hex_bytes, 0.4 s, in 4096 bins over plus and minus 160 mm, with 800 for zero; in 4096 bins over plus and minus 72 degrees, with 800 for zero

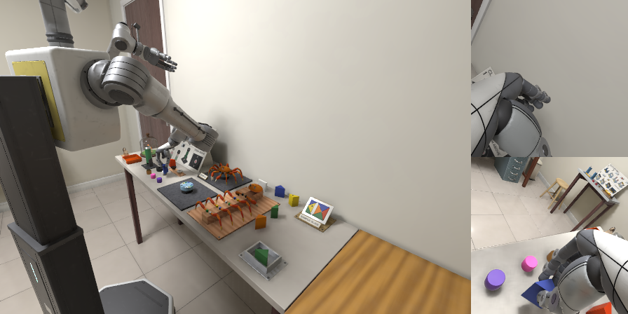R -410 499 1200, 0 100 0, -97 0 24, 10, tips 16 37 134, 26 63 136, 6 64 135, -11 46 61. L -325 -63 1224, 96 29 -3, 6 -31 -95, 104, tips 9 10 133, 25 -112 135, 6 -113 135, -11 -113 131. Base. Camera 570, 1 35 94, 100 -2 0

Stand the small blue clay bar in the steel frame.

94F62E4FD8047FA884FFF7F38007FB800800800800800800800800800800800800800800800000800800800800800800800800800800800800800800800
